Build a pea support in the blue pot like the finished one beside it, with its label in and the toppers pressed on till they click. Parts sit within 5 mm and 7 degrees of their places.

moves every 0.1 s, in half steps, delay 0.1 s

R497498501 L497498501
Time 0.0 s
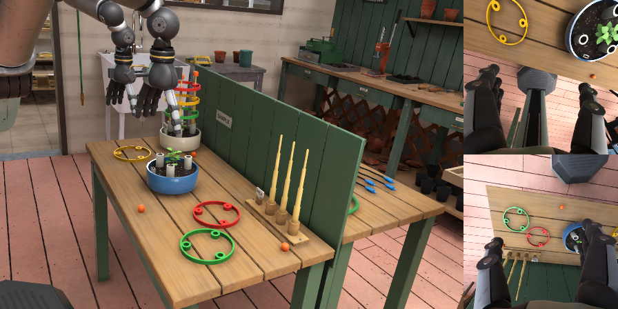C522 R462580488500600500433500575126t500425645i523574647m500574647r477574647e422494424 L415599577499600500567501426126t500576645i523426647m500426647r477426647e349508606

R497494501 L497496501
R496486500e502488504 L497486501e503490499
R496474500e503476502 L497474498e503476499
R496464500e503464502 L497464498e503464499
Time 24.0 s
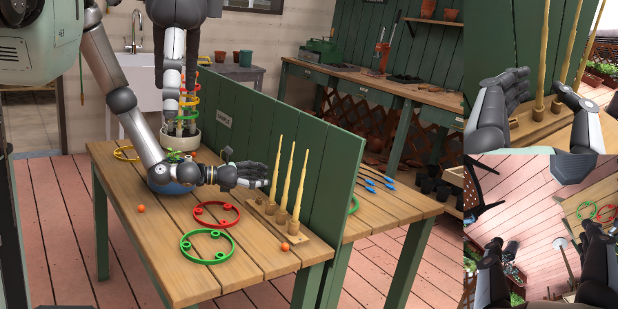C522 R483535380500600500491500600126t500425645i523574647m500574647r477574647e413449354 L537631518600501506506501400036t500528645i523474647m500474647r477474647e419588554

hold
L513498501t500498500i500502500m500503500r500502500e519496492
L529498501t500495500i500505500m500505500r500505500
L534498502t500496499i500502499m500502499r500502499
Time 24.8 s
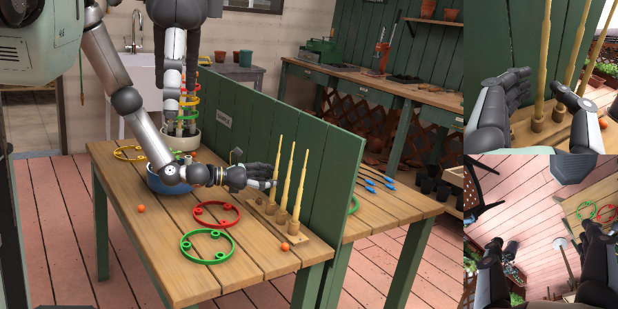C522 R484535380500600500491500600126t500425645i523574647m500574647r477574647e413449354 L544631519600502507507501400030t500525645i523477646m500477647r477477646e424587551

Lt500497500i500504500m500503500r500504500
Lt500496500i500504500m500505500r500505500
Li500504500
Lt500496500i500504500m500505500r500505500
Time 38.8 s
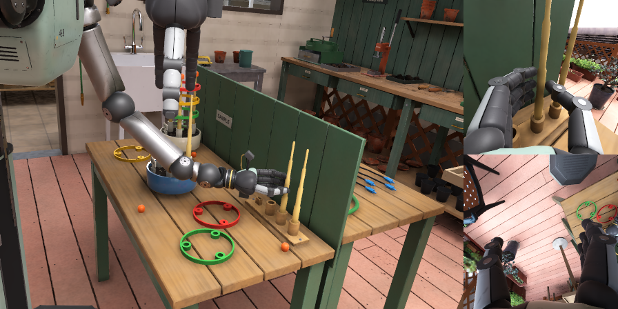C522 R483535380500600500491500600126t500425645i523574647m500574647r477574647e413449354 L551631506599502485485500401013t500516645i523486647m500485647r477484646e420590542

Lt500501500i500501500m500501500r500505500
Lr500505500
Lt500496499i500503499m500503499r500501500
Lt500489496i500505498m500505498r500501498
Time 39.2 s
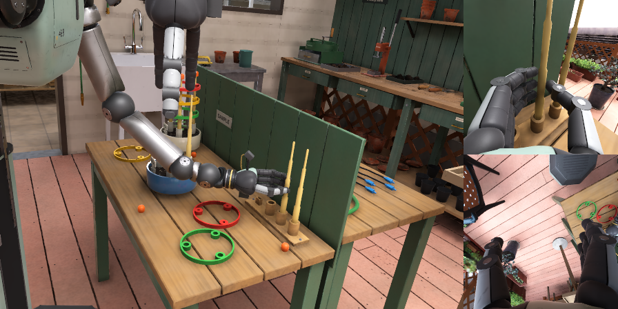C522 R483535380500600500491500600126t500425645i523574647m500574647r477574647e413449354 L551631506599502485485500401012t500517645i523487647m500487647r477488647e419590542

Lt500485495i500507498m500507498r500503498
Lt500486494i500508497m500508497r500505497
Lr500506498
hold
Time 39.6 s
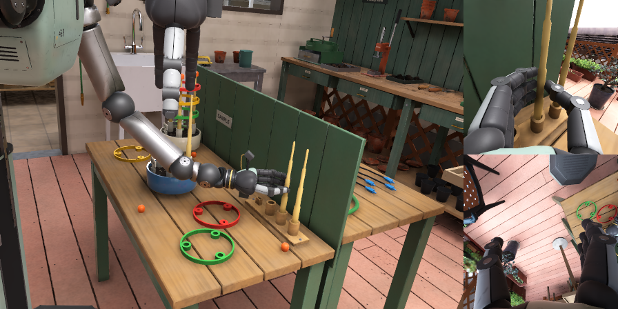C522 R483535380500600500491500600126t500425645i523574647m500574647r477574647e413449354 L551631506599502485485500401009t500514645i523487647m500487647r477487646e419590542

hold
L497478501t500488495
L497456501
L498446503
L496444502
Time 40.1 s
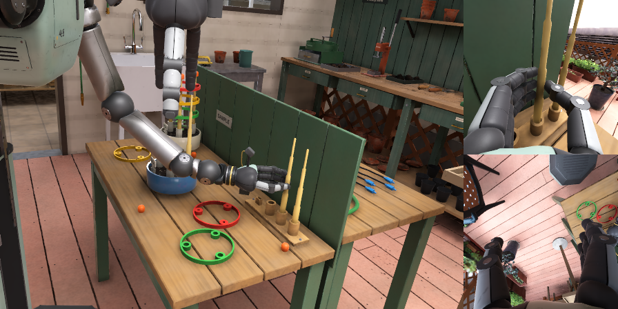C522 R484535380500600500491500600126t500425645i523574647m500574647r477574647e413449354 L551627506599502485485500401009t500514645i523487647m500487647r477487646e418590545

L490454505
L477468507498500499500e484500527
L450480517497498498500
L424480529496498500500
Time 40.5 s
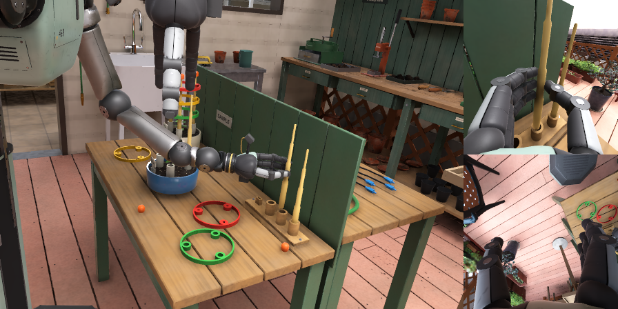C522 R483535380500600500491500600126t500425645i523574647m500574647r477574647e413449354 L549618507599502485485500401009t500514645i523487647m500487647r477487646e414591550

L405482538497496501500
L399480544498494499500
L400480545498492499500e418492547
L400478550500488500500e418486547
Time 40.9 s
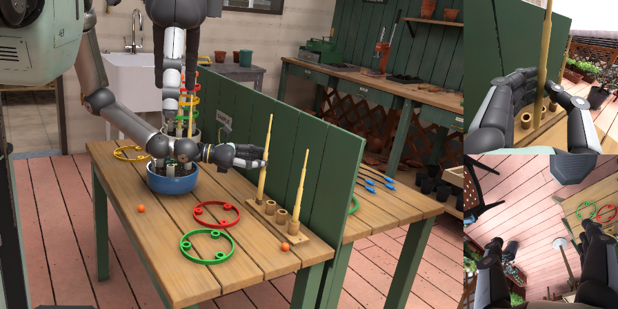C522 R483535381500600500491500600126t500425645i523574647m500574647r477574647e413449354 L531614514599502488488497401009t500514645i523487647m500487647r477487646e397591560

L402480551502488501500e420482540
L401482548503490499500e419476538
L395484547501490498500e420470536
L394486544501492498500
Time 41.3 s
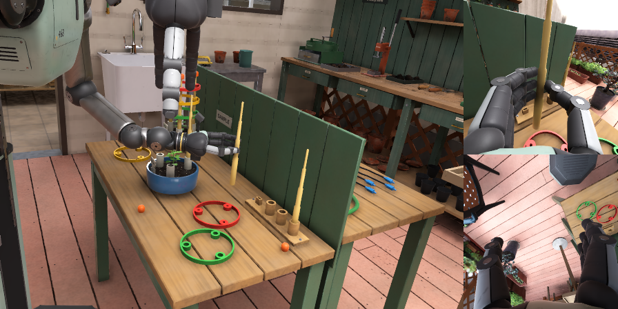C522 R483535380500600500491500600126t500425645i523574647m500574647r477574647e413449354 L509609524600503496496498400009t500514645i523487647m500487647r477487646e379587570

L395486542501492498500
L396488540501492498500
L395488539501494498500
L397490539501494498500e438448533
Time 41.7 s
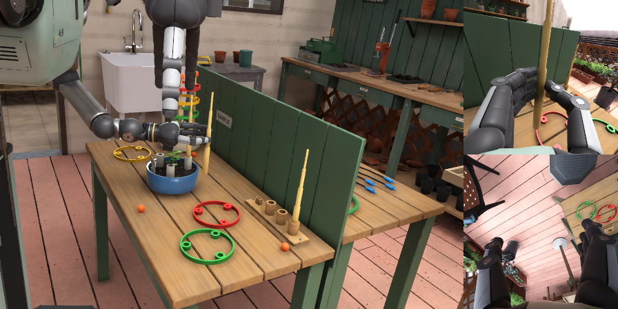C522 R483535381500600500491500600126t500425645i523574647m500574647r477574647e414449354 L487606534600503502502499400009t500514645i523487647m500487647r477487646e362578578

L401492536499494497500e446450528
L410494532499494497500e453454521
L437496523499494497500
L460498513
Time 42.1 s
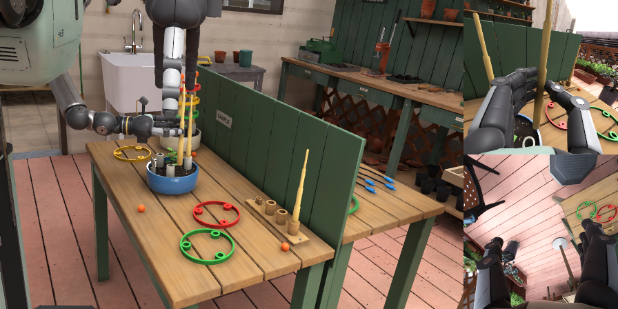C522 R483535381500600500491500600126t500425645i523574647m500574647r477574647e414449354 L466605541600502506506499400009t500514645i523487647m500487647r477487646e350566585

L479500508500496500500
L488500504
hold
hold
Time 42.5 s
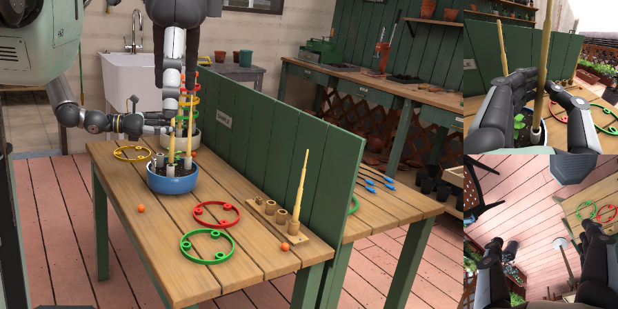C522 R483535381500600500491500600126t500425645i523574647m500574647r477574647e414449354 L460604544600502508508499400009t500514645i523487647m500487647r477487646e347564585

L497498501
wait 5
L499504502
L499508502
L498510499
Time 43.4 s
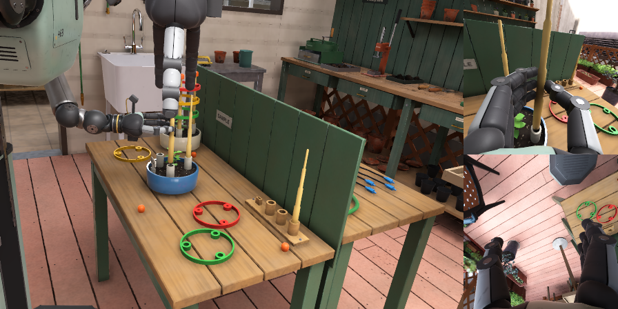C522 R483535381500600500491500600126t500425645i523574647m500574647r477574647e414449354 L460605544600502508508499400009t500514645i523487647m500487647r477487646e346564585

L498512499
L497512501498500499500m500509497
L499510502
L500510500
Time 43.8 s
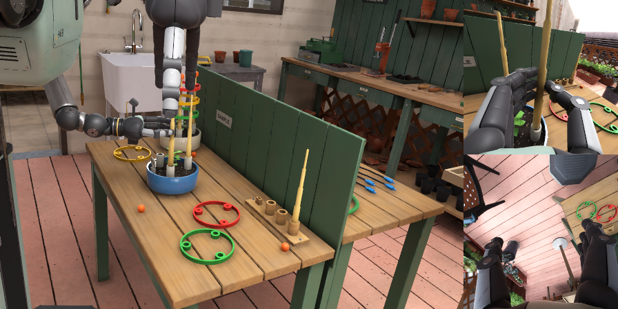C522 R483535381500600500491500600126t500425645i523574647m500574647r477574647e414449354 L460607544600502508508498400009t500514645i523487647m500487647r477487646e346565584

L498510499
L497510501
L497510501
L497510501
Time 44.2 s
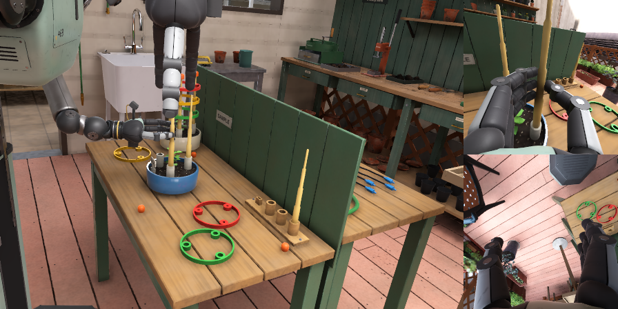C522 R483535381500600500491500600126t500425645i523574647m500574647r477574647e414449354 L460610544600502508508498400008t500514645i523488647m500487647r477487646e347566582

L497510501
L500510500
L500510500
L497510501
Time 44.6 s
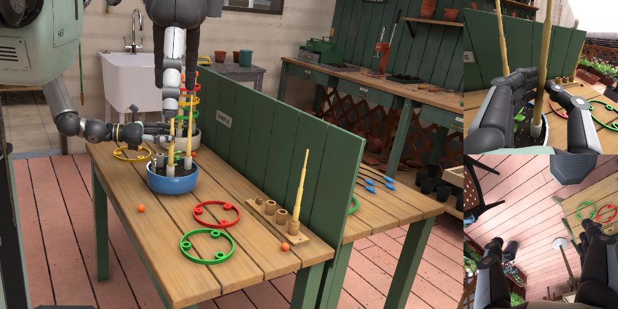C522 R483535381500600500491500600126t500425645i523574647m500574647r477574647e414449354 L460612544600502508508498400008t500514645i523488647m500487647r477487646e347567581

L497510501
L497512501
L497512501
L497510501
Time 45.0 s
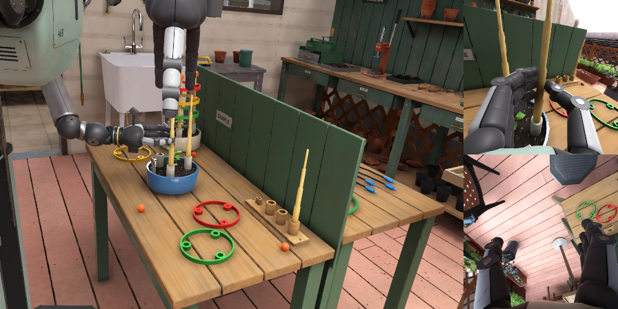C522 R483535381500600500491500600126t500425645i523574647m500574647r477574647e414449354 L460615544600502508508498400008t500514645i523488647m500487647r477487646e347568580

L499510502
L499510502
L498510499
L498510499
